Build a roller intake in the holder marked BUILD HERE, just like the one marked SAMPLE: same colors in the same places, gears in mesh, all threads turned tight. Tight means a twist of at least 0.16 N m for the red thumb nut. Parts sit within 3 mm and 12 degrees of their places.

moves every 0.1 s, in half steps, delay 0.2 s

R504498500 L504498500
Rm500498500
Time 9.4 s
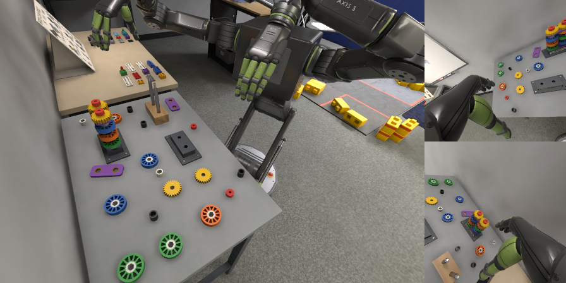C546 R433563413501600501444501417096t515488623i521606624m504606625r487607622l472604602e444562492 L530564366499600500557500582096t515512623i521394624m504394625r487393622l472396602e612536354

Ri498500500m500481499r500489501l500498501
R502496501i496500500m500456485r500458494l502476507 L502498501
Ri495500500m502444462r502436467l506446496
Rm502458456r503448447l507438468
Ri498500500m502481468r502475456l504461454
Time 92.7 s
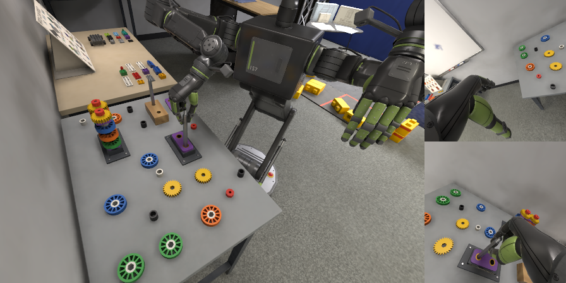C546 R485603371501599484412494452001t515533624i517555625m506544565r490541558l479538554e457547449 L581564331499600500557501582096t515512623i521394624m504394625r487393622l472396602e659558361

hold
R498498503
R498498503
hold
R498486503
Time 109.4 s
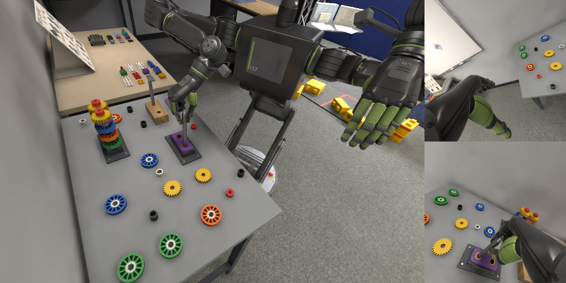C546 R485604371502598483411494455001t515533624i517555626m506544565r490541558l479538554e456549450 L581564330499600500557501582096t515512623i521394624m504394625r487393622l472396602e659558361

R499496502
R499494502500502500500
R499492502500510500500
R499494502499518502500
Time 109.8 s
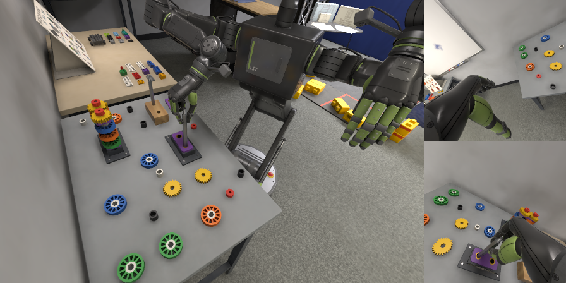C546 R485604371502599483411494455001t515533624i517555626m506544565r490541558l479538554e456549450 L581564331499600500557501582096t515512623i521394624m504394625r487393622l472396602e659558361

R500496500501522503500
R500496500501520503500
R499498502500512500500
hold
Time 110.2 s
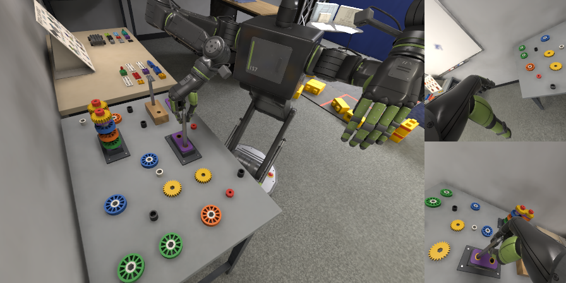C546 R485603371499599483407493465001t515533624i517555626m506544565r490541558l479538554e459548446 L581564331499600500557501582096t515512623i521394624m504394625r487393622l472396602e659558361

R500498504
hold
hold
hold
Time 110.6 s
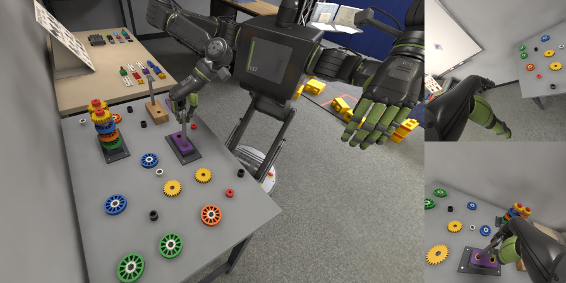C546 R485603371498599483405493470001t515533624i517555626m506544565r490541558l479538554e460548445 L581564331499600500557501582096t515512623i521394624m504394625r487393622l472396602e659558361

hold
R501502503498502499500
R501508503498500499500
R501508503500490500500
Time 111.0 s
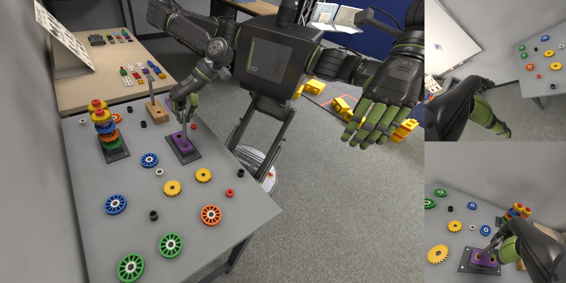C546 R485603371498599483405493470001t515533624i517555626m506544565r490541558l479538554e460548445 L581564331499600500557501582096t515512623i521394624m504394625r487393622l472396602e659558361

R500508504500482500500
R499498502500500500500
hold
hold
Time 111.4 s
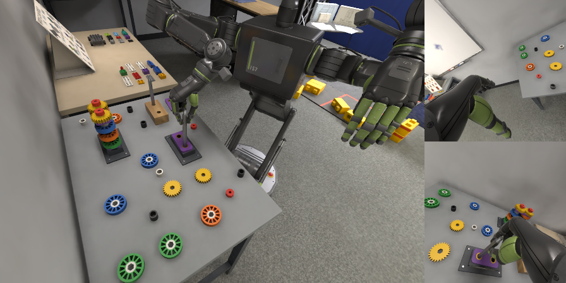C546 R485604371500598482407493464001t515533624i517555625m506544565r490541558l479538554e458549447 L581564331499600500557501582096t515512623i521394624m504394625r487393622l472396602e659558361

hold
hold
hold
hold
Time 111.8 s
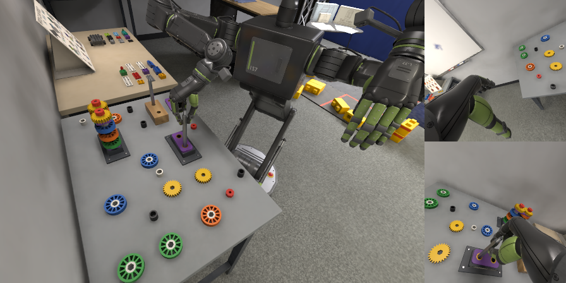C546 R485604371499598483406493468001t515533624i517555626m506544565r490541558l479538554e459548445 L581564330499600500557500582096t515512623i521394624m504394625r487393622l472396602e659558361

R498496503
R501494503
R501494503500504500500
R502494504500506500500
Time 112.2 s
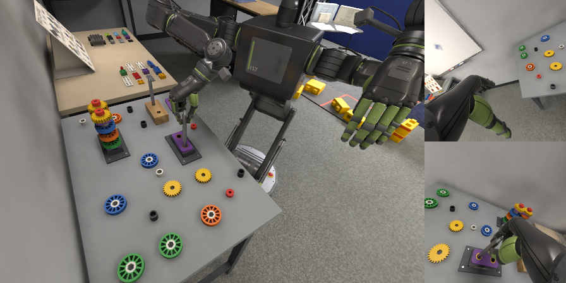C546 R485603371499599483406493468001t515533624i517555626m506544565r490541558l479538554e459548446 L581564331499600500557501582096t515512623i521394624m504394625r487393622l472396602e659558361

hold
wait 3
R499498502
R499502502500502500500
R499506502
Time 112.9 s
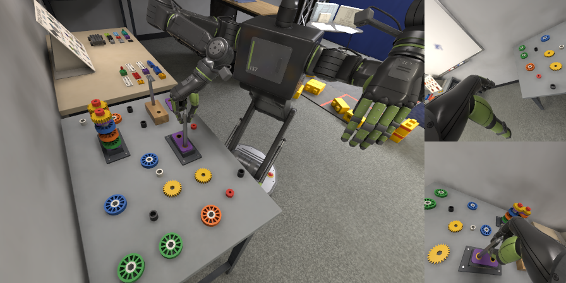C546 R485603371499599483405493470001t515533624i517555626m506544565r490541558l479538554e460548445 L581564331499600500557501582096t515512623i521394624m504394625r487393622l472396602e659558361

R498508503500494500500
R500508504500484500500
R498498503500500500500
hold
